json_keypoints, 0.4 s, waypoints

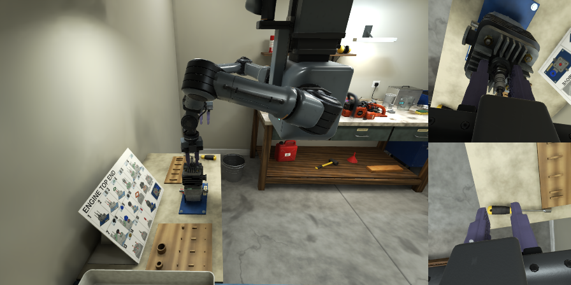R 399 -326 301, -1 26 -97, 100 0 -1, 30. L 439 2 232, 0 0 -100, 97 24 0, 30. Base. Camera 326 835 772, 1 -89 -46, -100 -2 0
{"right": {"points": [399.8, -356.8, 417.4, 374.2, -325.8, 301.6, 424.1, -325.8, 301.3]}, "left": {"points": [438.7, 1.5, 352.1, 462.7, 7.6, 232.1, 414.6, -4.2, 232.1]}, "base": [0.0, 0.0, 0.000]}

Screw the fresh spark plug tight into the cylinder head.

{"right": {"points": [399.8, -356.9, 417.4, 374.1, -325.9, 301.6, 424.1, -325.9, 301.4]}, "left": {"points": [438.8, 1.4, 352.1, 452.6, 7.3, 232.2, 425.3, -3.9, 232.1]}, "base": [0.0, -0.1, 0.000]}
